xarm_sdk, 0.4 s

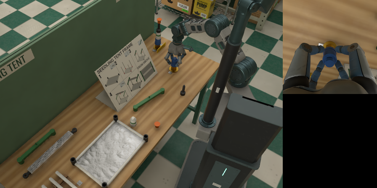R 390 494 81, 0 0 -100, -72 70 0, 52, tips 0 -36 157, 36 0 157, 0 35 157, -36 0 157. Base. Camera -911 156 1336, 58 26 -77, 41 -91 0
arm.set_servo_cartesian([390.1, 494.4, 80.6, -180.0, 0.2, -134.3])
arm.set_gripper_position(278)
arm.move_thumb(0.0, -35.9, 157.3)
arm.move_index(35.6, 0.0, 157.4)
arm.move_middle(0.0, 35.5, 157.2)
arm.move_ring(-35.8, 0.0, 157.1)
base.move(0.0, 0.0, 0.0)

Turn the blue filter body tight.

arm.set_servo_cartesian([390.6, 494.8, 81.1, -180.0, 0.2, -92.9])
arm.set_gripper_position(231)
arm.move_thumb(0.0, -30.9, 157.3)
arm.move_index(30.6, 0.0, 157.4)
arm.move_middle(0.0, 31.5, 157.2)
arm.move_ring(-31.8, 0.0, 157.1)
base.move(0.1, 0.0, 0.0)
